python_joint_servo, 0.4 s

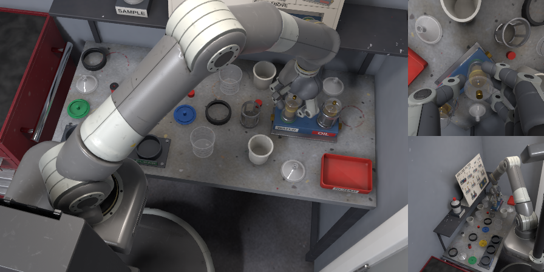R joints 50 42 8 93 -19 52 -103, 492 -408 124, 2 1 -100, 65 76 2, 42, tips 0 -29 176, 30 18 175, 0 36 179, -30 20 176. Torso joints 856. Base. Camera -183 -330 1199, 43 12 -90, 24 -97 -1
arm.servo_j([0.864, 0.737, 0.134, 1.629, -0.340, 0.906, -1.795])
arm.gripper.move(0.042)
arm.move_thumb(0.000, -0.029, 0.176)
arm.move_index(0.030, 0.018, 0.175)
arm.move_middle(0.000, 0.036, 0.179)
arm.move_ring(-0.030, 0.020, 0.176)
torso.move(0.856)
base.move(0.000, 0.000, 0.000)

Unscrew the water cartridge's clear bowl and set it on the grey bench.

arm.servo_j([0.990, 0.771, 0.322, 1.603, -0.545, 0.966, -2.531])
arm.gripper.move(0.027)
arm.move_thumb(0.000, -0.009, 0.168)
arm.move_index(0.030, 0.017, 0.175)
arm.move_middle(0.000, 0.013, 0.173)
arm.move_ring(-0.030, 0.016, 0.175)
